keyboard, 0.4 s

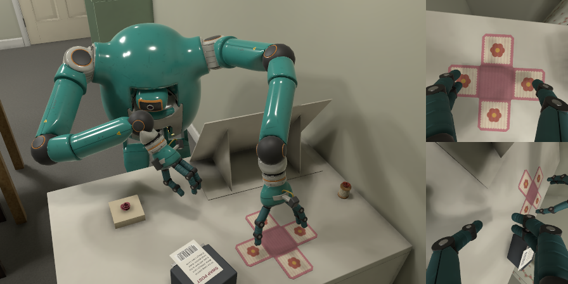R -55 775 787, 56 77 -32, 67 -64 -37, 50, tips 0 -34 146, 12 33 147, -12 33 147. L 201 797 660, 18 94 -30, -89 3 -45, 125, tips 0 72 146, 12 -70 147, -12 -70 147. Base. Camera 854, 1 61 80, 100 -2 0

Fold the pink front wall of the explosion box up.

R> d1 x14 thumb 0 6 0 index 0 -5 0 middle 0 -5 0 L> d2 f36 s2 k1 l1 x1
